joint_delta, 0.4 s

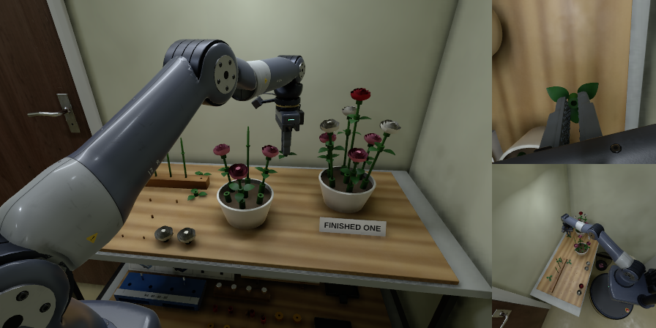R joints 33 72 21 -1 89 54, 613 -363 129, -5 1 -100, 100 6 -5, 12. Torso joints 523. Base. Camera -108 -255 477, 88 1 -48, -1 -100 -4

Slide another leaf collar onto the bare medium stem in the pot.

R476399560485585672496 B500500500
